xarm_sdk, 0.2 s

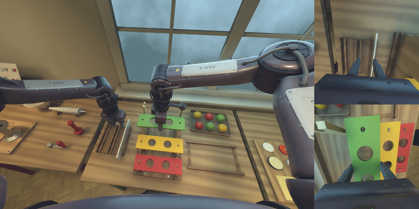R 464 -19 193, 0 0 -100, -99 10 0, 73. L 488 219 120, 0 0 -100, -13 -99 0, 36. Base. Head 0 50. Camera 134 1 727, 64 0 -77, 0 -100 0
right.set_servo_cartesian([464.5, -18.9, 192.9, -179.9, -0.1, -95.8])
right.set_gripper_position(565)
left.set_servo_cartesian([487.8, 219.1, 120.3, 179.9, 0.0, -7.5])
left.set_gripper_position(276)
base.move(0.0, 0.0, 0.0)
head.move(0.0, 50.0)

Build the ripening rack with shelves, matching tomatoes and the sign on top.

right.set_servo_cartesian([465.8, -18.9, 188.2, -179.9, -0.1, -95.8])
right.set_gripper_position(488)
left.set_servo_cartesian([488.0, 219.1, 120.4, 179.9, 0.0, -7.5])
base.move(-0.1, 0.0, 0.0)
head.move(0.1, 50.0)
